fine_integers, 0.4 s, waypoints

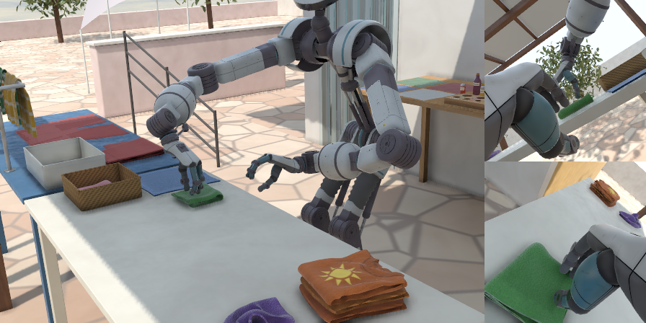R 820 137 56, 0 2 -100, -17 99 2, 32, tips 21 32 153, 30 84 155, 6 84 154. L 535 115 10, 83 -1 -56, -56 1 -83, 56, tips 21 -20 153, 30 -96 155, 6 -96 155. Base. Camera 1638 1887 747, -48 -82 -30, -85 52 -5
81960,13660,5641,-2629,31268,303,3185,2143,3197,15333,2986,8435,15483,561,8409,15418,53467,11488,1048,-16222,16519,-8730,5600,2150,-1994,15303,2999,-9639,15466,592,-9630,15462,0,0,0

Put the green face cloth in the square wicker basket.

81987,13621,3146,-2618,31259,297,3175,2168,3218,15348,2960,8376,15506,563,8427,15425,53444,11463,1044,-16221,16518,-8731,5605,2157,-1974,15303,2996,-9639,15464,596,-9629,15458,4,2,-3
